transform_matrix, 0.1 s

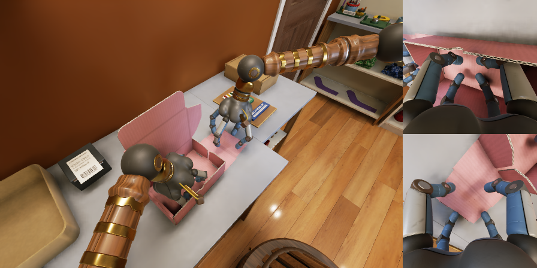R 629 -178 34, 0 30 -95, 100 3 1, 96, tips 0 -58 179, 57 0 179, 0 58 179, -58 0 178. L 610 59 30, 1 -39 -92, -73 63 -28, 48, tips 0 34 178, 35 0 179, 0 -34 179, -34 0 179. Base. Camera 379 229 623, 44 -46 -77, -73 -68 -1
right matrix: -0.033 0.999 -0.005 0.629 0.954 0.033 0.298 -0.178 0.298 0.006 -0.955 0.034; gripper: 0.096; thumb: 0.000 -0.058 0.179; index: 0.057 0.000 0.179; middle: 0.000 0.058 0.179; ring: -0.058 0.000 0.178
left matrix: -0.684 -0.730 0.011 0.610 -0.673 0.626 -0.394 0.059 0.281 -0.277 -0.919 0.030; gripper: 0.048; thumb: 0.000 0.034 0.178; index: 0.035 0.000 0.179; middle: 0.000 -0.034 0.179; ring: -0.034 0.000 0.179
base: 0.000 0.000 0.000

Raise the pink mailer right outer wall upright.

right matrix: -0.033 0.999 -0.007 0.629 0.950 0.034 0.310 -0.172 0.310 0.003 -0.951 0.031; index: 0.058 0.000 0.179; ring: -0.060 0.000 0.180
left matrix: -0.687 -0.727 0.011 0.609 -0.668 0.624 -0.406 0.057 0.288 -0.286 -0.914 0.021; gripper: 0.059; thumb: 0.000 0.045 0.182; middle: 0.000 -0.035 0.179; ring: -0.041 -0.001 0.182
